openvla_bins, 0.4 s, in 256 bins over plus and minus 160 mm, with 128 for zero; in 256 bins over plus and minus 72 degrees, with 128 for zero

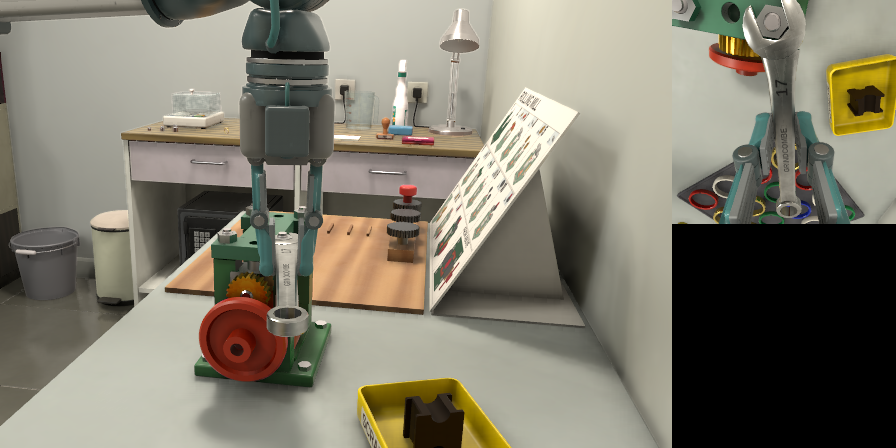R -42 25 529, -3 96 28, 100 1 8, 18. Base. Camera 336, 3 -96 -28

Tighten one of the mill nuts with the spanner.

111 127 130 127 156 136 0 128 128 128
